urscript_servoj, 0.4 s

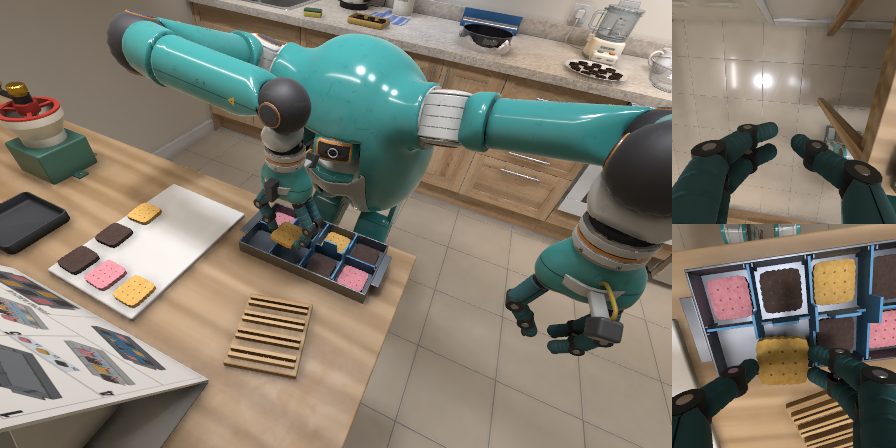R joints 135 33 -80 97 108 -86 1, 414 76 73, 0 1 -100, -2 100 1, 45, tips 0 -33 145, 12 30 146, -12 30 147. L joints 142 107 -96 99 102 -107 116, 435 481 151, -2 11 -99, 11 -99 -11, 12, tips 0 15 145, 12 -14 146, -12 -14 146. Torso joints 366. Base. Camera 758 337 510, -65 -31 -69, -50 86 8
servoj([2.3495, 0.5835, -1.4016, 1.6962, 1.8866, -1.5039, 0.0174]) # right
rq_move(163) # right
set_thumb([0.000, -0.033, 0.145]) # right
set_index([0.012, 0.030, 0.146]) # right
set_middle([-0.012, 0.030, 0.147]) # right
servoj([2.4767, 1.8686, -1.6839, 1.7236, 1.7854, -1.8597, 2.0261]) # left
rq_move(231) # left
set_thumb([0.000, 0.015, 0.145]) # left
set_index([0.012, -0.014, 0.146]) # left
set_middle([-0.012, -0.014, 0.146]) # left
set_torso([0.366])
set_base([0.000, 0.000, 0.0000])

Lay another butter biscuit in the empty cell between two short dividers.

servoj([2.3310, 0.5630, -1.3981, 1.6972, 1.8673, -1.4941, -0.0472]) # right
rq_move(193) # right
set_thumb([0.000, -0.023, 0.144]) # right
set_index([0.012, 0.024, 0.146]) # right
set_middle([-0.012, 0.023, 0.146]) # right
set_index([0.012, -0.013, 0.146]) # left
set_middle([-0.012, -0.013, 0.146]) # left
